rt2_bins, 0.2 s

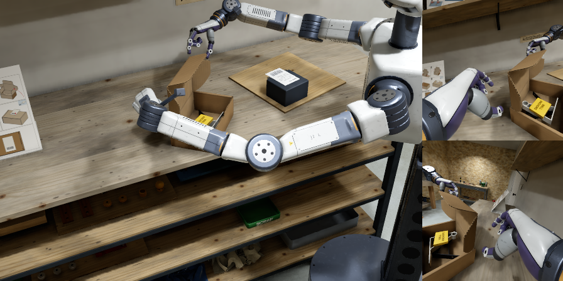R 732 -198 208, 2 64 -77, 77 48 42, 37, tips 15 11 124, 15 82 125, 7 44 74, -10 40 66, -22 39 59. L 744 174 208, -3 -63 -77, -74 53 -41, 37, tips 15 -11 124, 16 -82 125, 7 -44 74, -10 -40 66, -21 -39 59. Base. Camera 168 1437 1121, 24 -76 -61, -96 -28 -3

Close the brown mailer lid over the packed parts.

0 125 140 128 128 128 128 158 128 128 128 128 128 128 128 128 128 128 128 128 128 128 128 124 116 128 128 128 128 159 128 128 128 128 128 128 128 128 128 128 128 128 128 128 128 128 128 128
